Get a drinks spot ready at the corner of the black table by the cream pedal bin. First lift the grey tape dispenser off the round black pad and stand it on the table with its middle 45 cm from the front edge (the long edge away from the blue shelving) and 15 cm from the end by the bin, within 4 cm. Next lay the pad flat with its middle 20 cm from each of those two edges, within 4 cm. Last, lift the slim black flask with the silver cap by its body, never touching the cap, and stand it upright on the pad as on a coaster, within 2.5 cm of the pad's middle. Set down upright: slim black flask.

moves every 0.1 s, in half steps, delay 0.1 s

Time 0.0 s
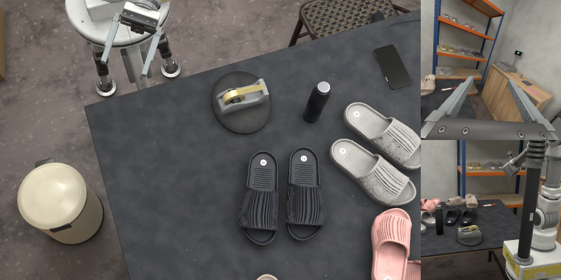C569 R456764387474507404405478523080e429713506

hold
R508504499504496498500
R518512495512488497500
R535522491523476494500
R549534488531464492500
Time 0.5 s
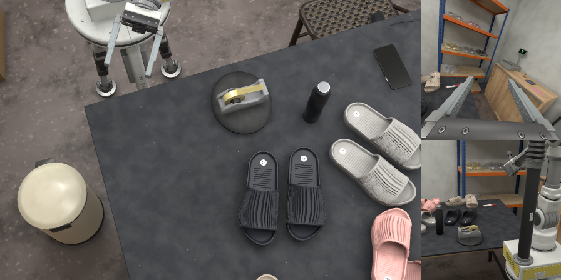C569 R458766386480513403404478517080e429713507

R561546487537456493500
R565554491541452495500
R564554497538452497500
R556550503530456500500
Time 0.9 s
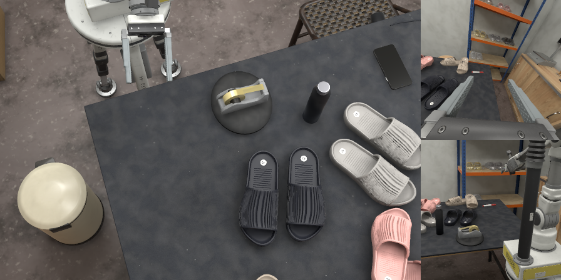C569 R471775384511538408403483481080e426714509

R548548502526460504500
R548550504524460504500e527498470
R553556508522456504500e529498460
R551568514523452508500
